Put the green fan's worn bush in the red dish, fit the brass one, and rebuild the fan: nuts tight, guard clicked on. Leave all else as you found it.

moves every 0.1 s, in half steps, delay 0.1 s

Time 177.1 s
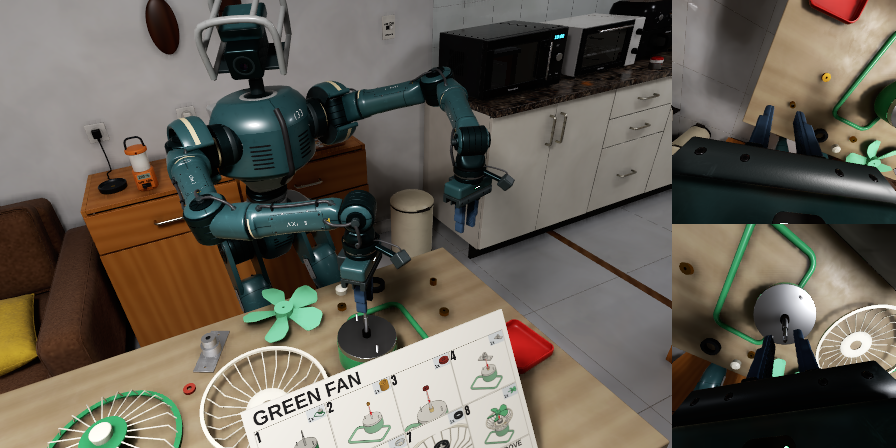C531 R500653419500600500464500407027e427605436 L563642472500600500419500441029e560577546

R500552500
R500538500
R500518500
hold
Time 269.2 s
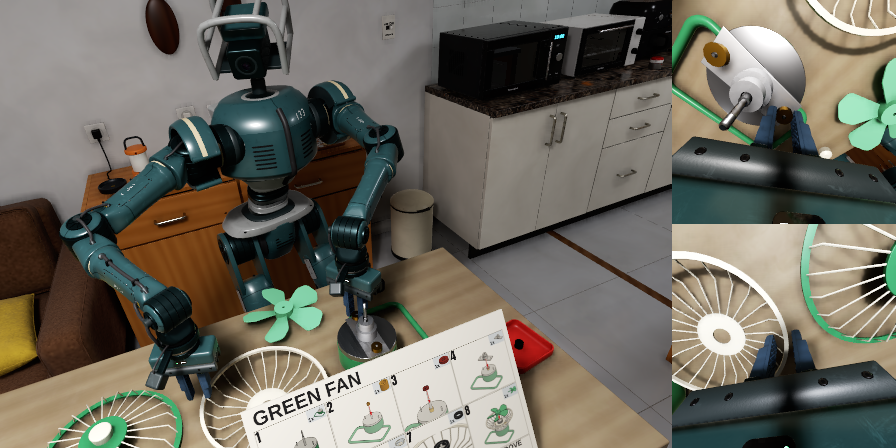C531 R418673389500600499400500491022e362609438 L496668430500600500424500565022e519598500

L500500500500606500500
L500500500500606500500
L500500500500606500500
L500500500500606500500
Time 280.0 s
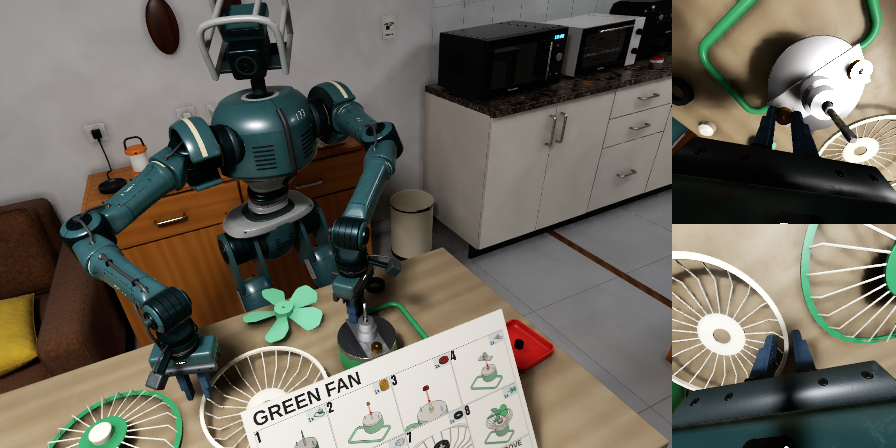C531 R418673389500600499400500491022e362609438 L496668430500600500440500420022e518596500

L500500500500610500500
L500500500500610500500
L500500500500610500500
L500500500500610500500
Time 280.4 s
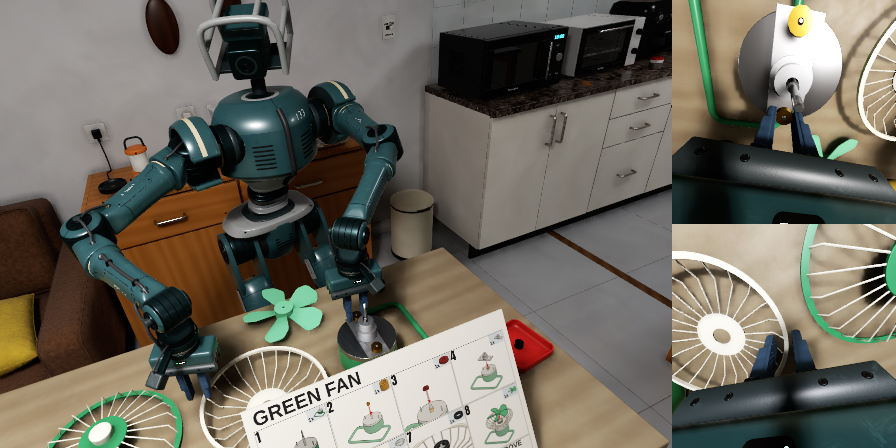C531 R418673389500600499400500491022e362609438 L496668430500600500401500490022e518598500

L500500500500610500500e498498499
L500500500500610500500
L500500500500610500500
L500500500500610500500
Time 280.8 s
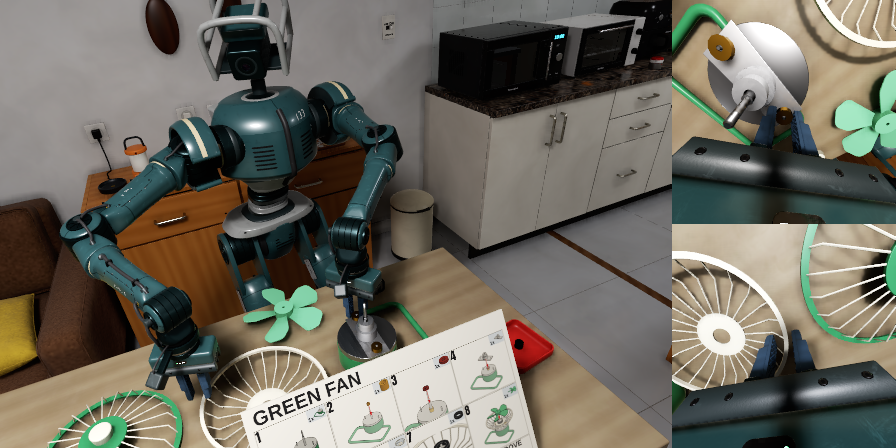C531 R418673389500600499400500491022e362610438 L496668430500600500425500566022e518598500

L500500500500610500500
L500500500500610500500
L500500500500610500500
L500500500500610500500
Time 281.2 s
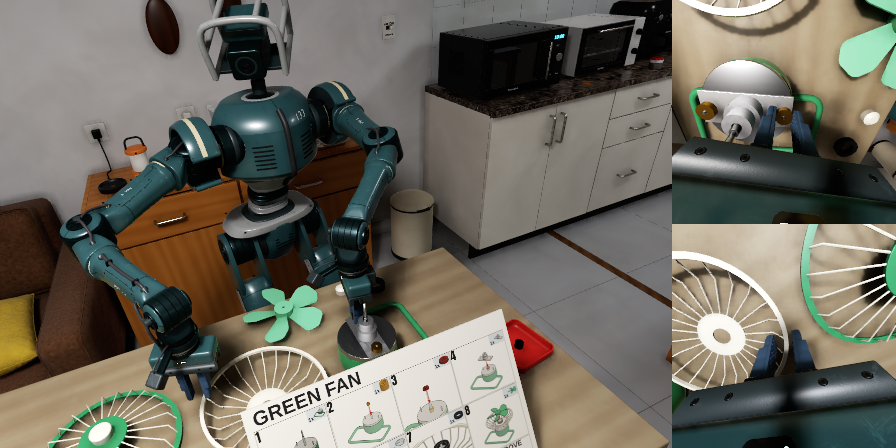C531 R418673389500600499400500491022e362610438 L496668430500600500497500600022e518599500

L500500500500610500500
L500500500500610500500
L500500500500610500500
L500500500500610500500
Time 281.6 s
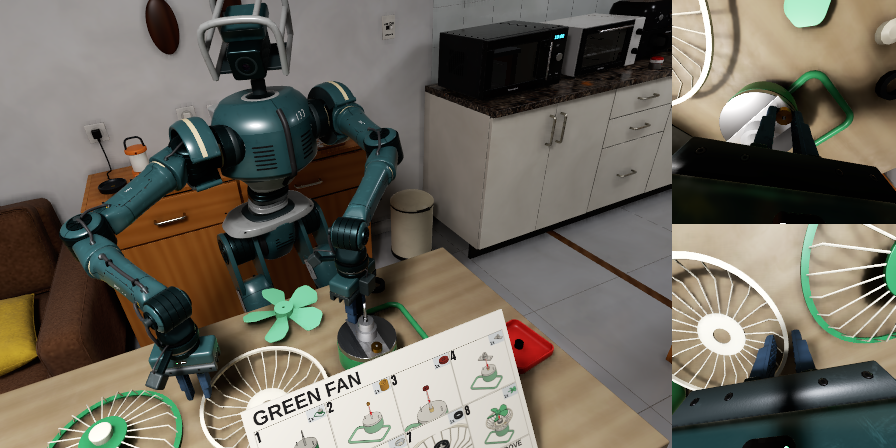C531 R418673389500600499400500491022e362610438 L496668430500600500571500570022e519600500

L500500500500610500500
L500500500500602500500
L500500500500564500500
L500500500500524500500
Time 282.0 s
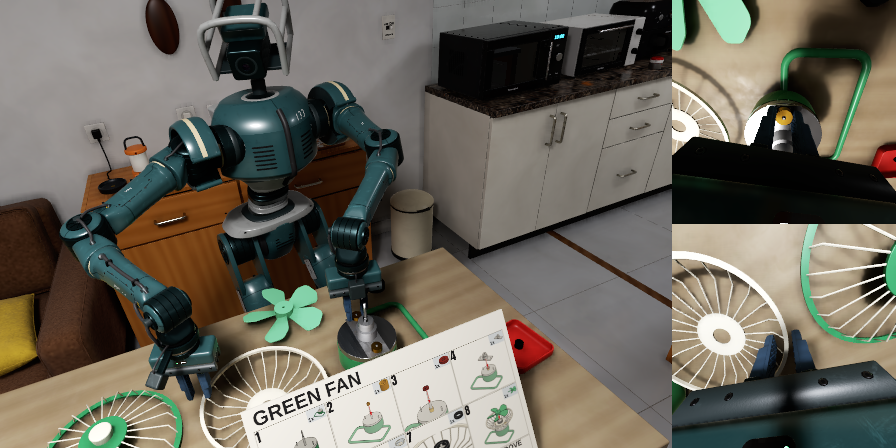C531 R418673389500600499400500491022e362610438 L496668430500600500600500510022e519600500

hold
hold
L500500500500454500510
L500500500500408500506
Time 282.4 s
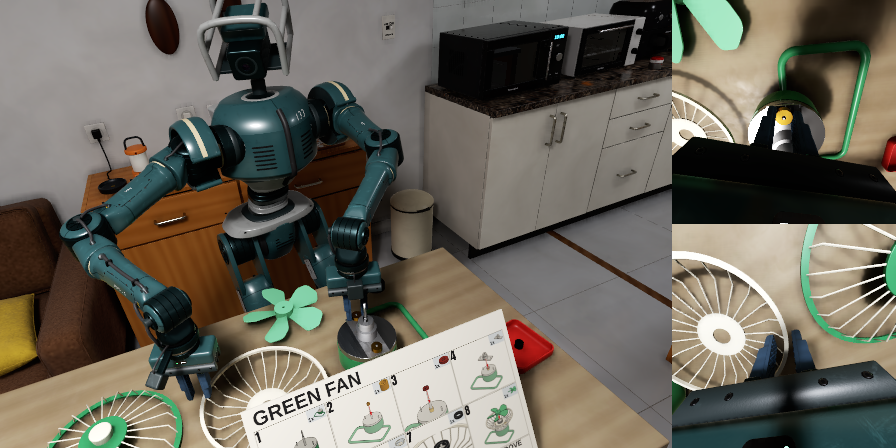C531 R418673389500600499400500491022e362610438 L496668430500600500599500512022e519600500

L500500500500390500500
L500498500500388500500
L500498500500388500500
L500500500500388500500e497492498
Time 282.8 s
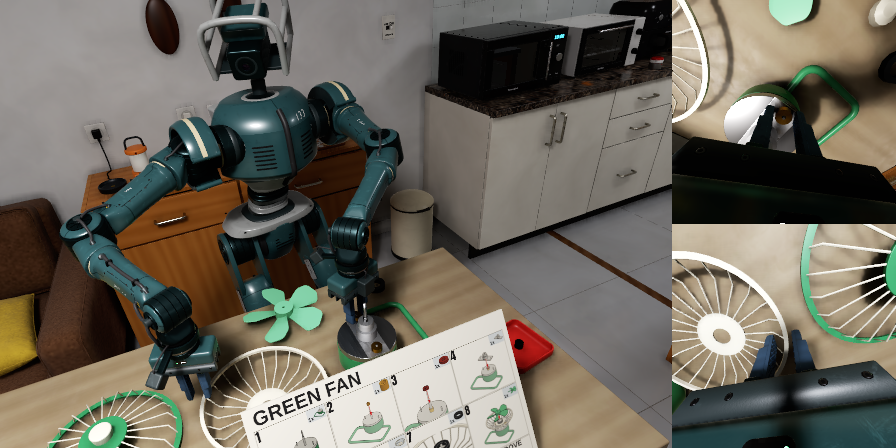C531 R418673389500600499400500491022e362610438 L496668430500600500551500586028e519600500

L500502500499388502500
L500500500500390500500
L500500500500390500500
L498500499498388499500
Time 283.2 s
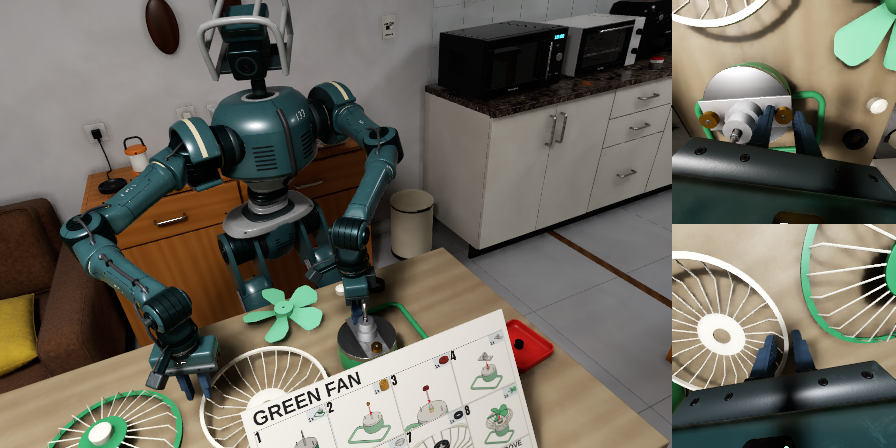C531 R418673389500600499400500491022e362610438 L496668430500600500481500598028e518599500

L500500500500388500500
L500500500500388500500
L500500500500388500500
L500500500500390500500
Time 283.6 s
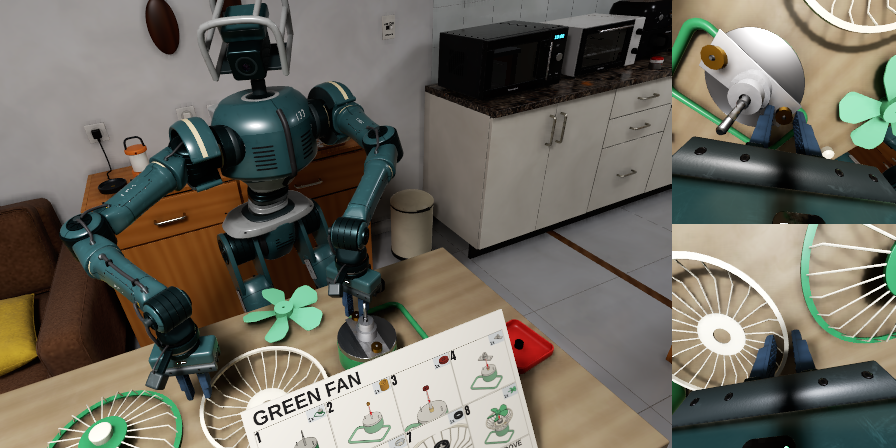C531 R418673389500600499400500491022e362610438 L496668430500600500414500552028e518598500

L500500500500390500500
L500500500500388500500
L500500500500388500500e498488499
L500500500500390500500
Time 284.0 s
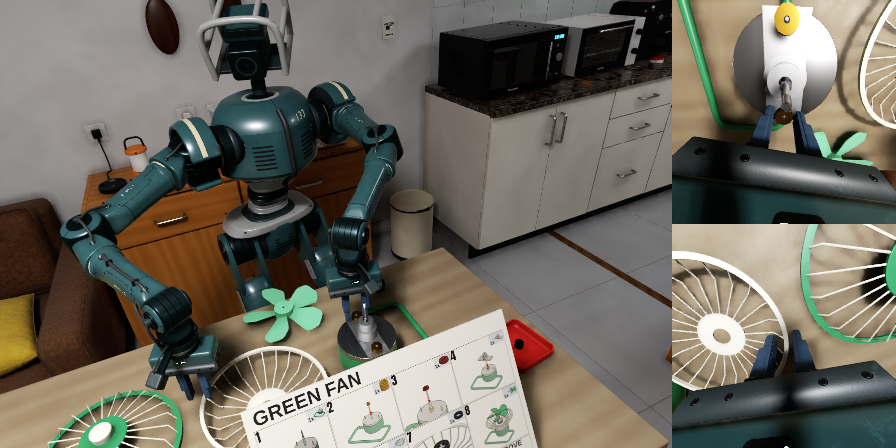C531 R418673389500600499400500491022e362610438 L496668430500600500404500471028e518597500

L500500500500390500500
L500500500500388500500
L500500500500388500500
L500500500500390500500
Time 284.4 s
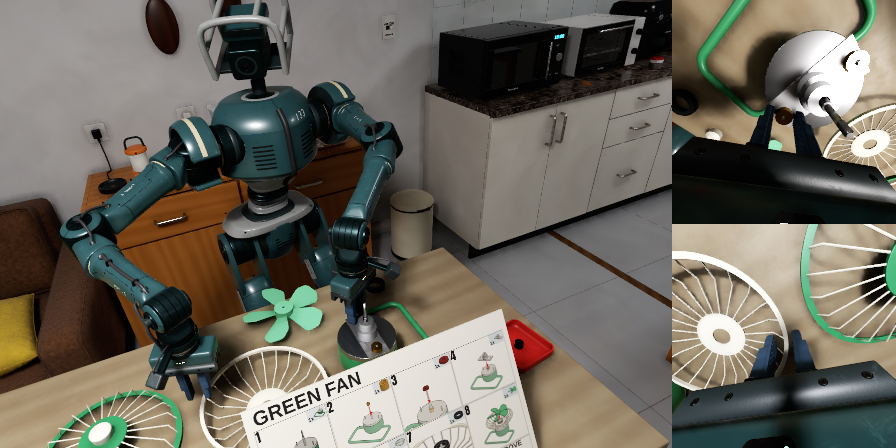C531 R418673389500600499400500491022e362609438 L496668430500600500457500410028e517596500

L500500500500390500500
L499500502500388500500
L500500500500388500500
L500498500500396500472
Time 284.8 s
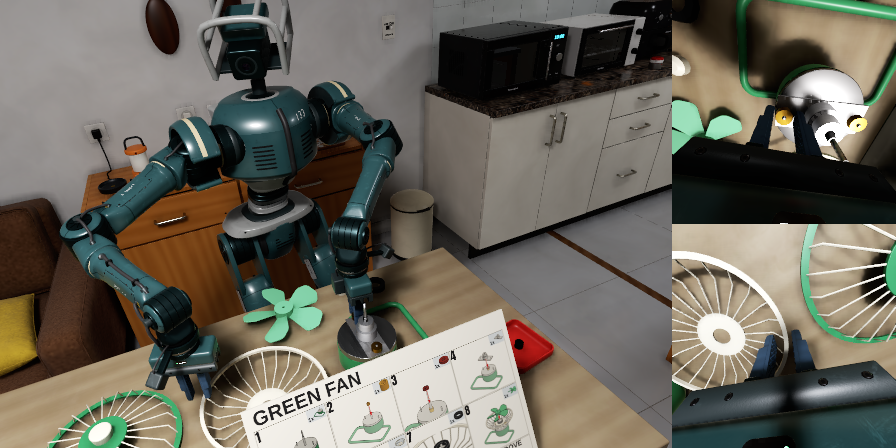C531 R418673389500600499400500491022e362609438 L496668430500600500537500407028e517594499

L500500500500436500500
L500500500500488500500
L500500500500544500500
L500500500500586500500
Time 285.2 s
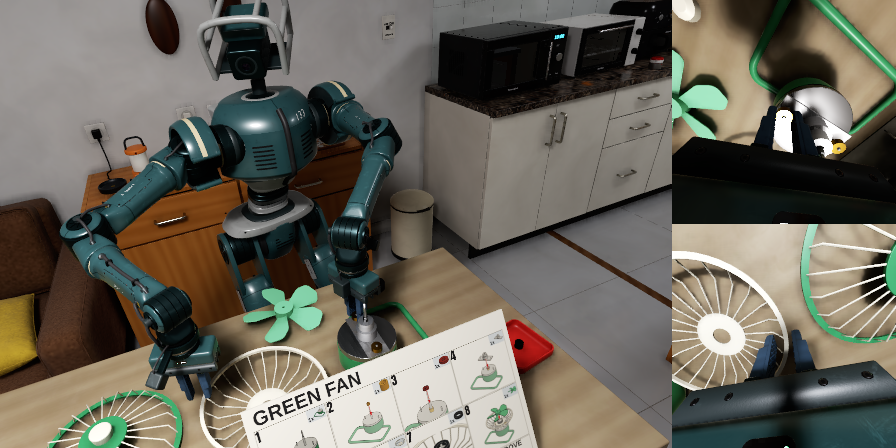C531 R418673389500600499400500491022e362609438 L496668430500600500564500423021e517593499

L500500500500604500500
L500500500500608500500
L500500500500608500500
L500500500500608500500
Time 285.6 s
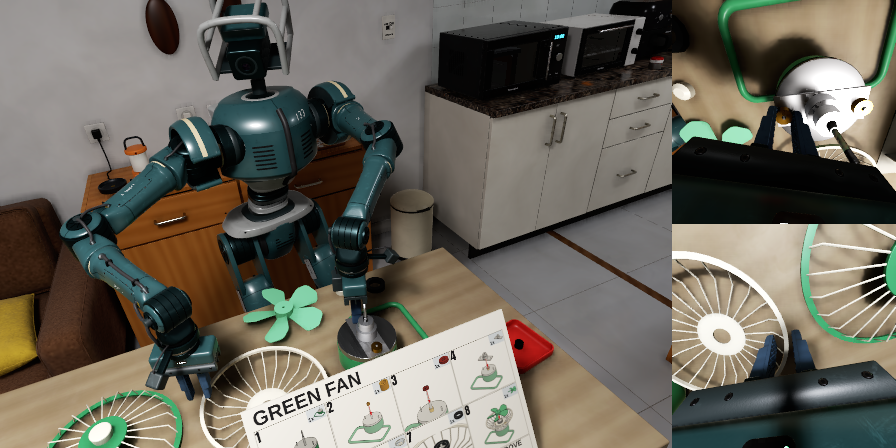C531 R418673389500600499400500491022e362609438 L496668430500600500483500401021e518595500

L500500500500608500500
L500500500500608500500
L500500500500608500500
L500500500500608500500
